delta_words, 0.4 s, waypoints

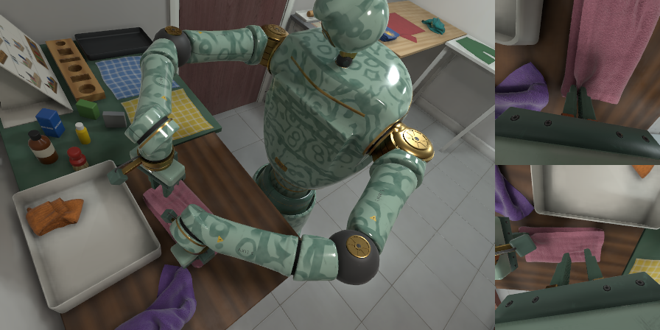R -91 568 341, 2 100 4, -85 0 53, 26. L 22 687 230, 10 99 11, 74 -14 66, 5. Base. Camera 716, 17 78 61, 98 -21 0

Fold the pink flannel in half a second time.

L left 4 up 2 near 3 tipaway 4 tipright 5 open 1 B500500500
